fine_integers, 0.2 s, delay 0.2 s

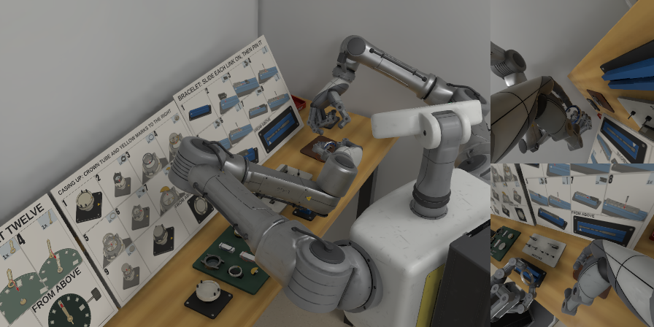R 594 -279 95, -71 32 -63, 69 52 -51, 27, tips 15 21 122, 17 81 123, 7 47 80, -11 43 71. L 527 -208 105, 97 -21 -14, 24 93 29, 23, tips 15 -22 122, 17 -75 123, 7 -48 68, -11 -47 60. Base. Camera -513 848 1120, 65 -49 -59, -60 -80 0
59364,-27919,9486,-12113,-19080,1553,2699,1478,2061,12202,1688,8069,12316,659,4692,8001,-1063,4338,7112,52674,-20847,10465,4291,16582,629,2305,1502,-2223,12232,1731,-7466,12336,673,-4830,6768,-1086,-4711,6025,0,0,0

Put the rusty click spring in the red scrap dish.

59801,-27869,8500,-11720,-22182,771,2722,1505,2032,12210,1689,8085,12320,661,4689,7995,-1061,4338,7121,52832,-19029,10093,2470,19101,485,759,1401,-3024,12038,1842,-6659,12101,672,-4832,6760,-1085,-4718,6027,12,8,-2
